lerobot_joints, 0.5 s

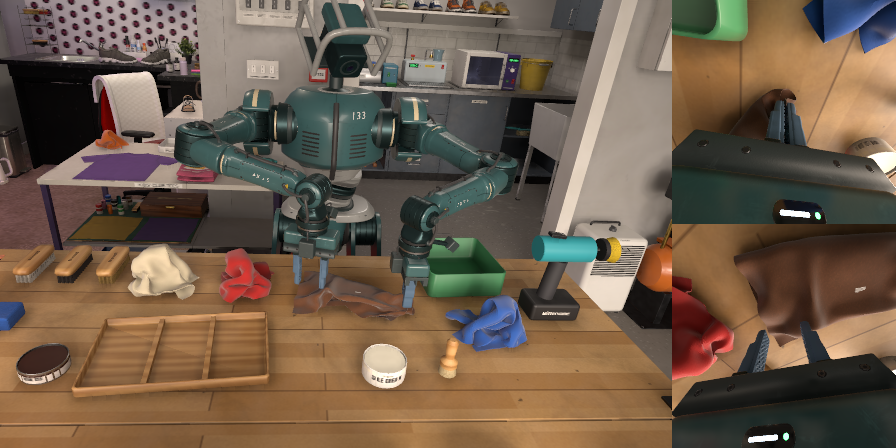R joints 93 20 -100 87 93 -81 82, 485 -53 59, 1 -1 -100, 26 96 0, 45. L joints 83 33 -90 85 85 -86 -38, 517 160 33, -1 0 -100, 100 0 -1, 3. Torso joints 403. Base. Camera 1350 -55 604, -90 5 -43, 3 100 6
{"right_j1.pos": 93.3, "right_j2.pos": 19.9, "right_j3.pos": -100.2, "right_j4.pos": 87.1, "right_j5.pos": 93.1, "right_j6.pos": -81.3, "right_j7.pos": 82.0, "right_grip.pos": 41, "left_j1.pos": 83.1, "left_j2.pos": 33.3, "left_j3.pos": -90.0, "left_j4.pos": 84.9, "left_j5.pos": 85.0, "left_j6.pos": -86.0, "left_j7.pos": -38.3, "left_grip.pos": 3, "t1.pos": 403.0, "forward.pos": 0.0, "left.pos": 0.0, "turn_left.pos": 0.0}

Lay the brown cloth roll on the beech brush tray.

{"right_j1.pos": 92.9, "right_j2.pos": 21.2, "right_j3.pos": -100.5, "right_j4.pos": 88.4, "right_j5.pos": 92.5, "right_j6.pos": -80.9, "right_j7.pos": 82.0, "right_grip.pos": 53, "left_j1.pos": 84.0, "left_j2.pos": 33.4, "left_j3.pos": -89.8, "left_j4.pos": 85.2, "left_j5.pos": 85.6, "left_j6.pos": -86.8, "left_j7.pos": -38.2, "left_grip.pos": 0, "t1.pos": 394.6, "forward.pos": 0.0, "left.pos": -0.2, "turn_left.pos": 0.0}
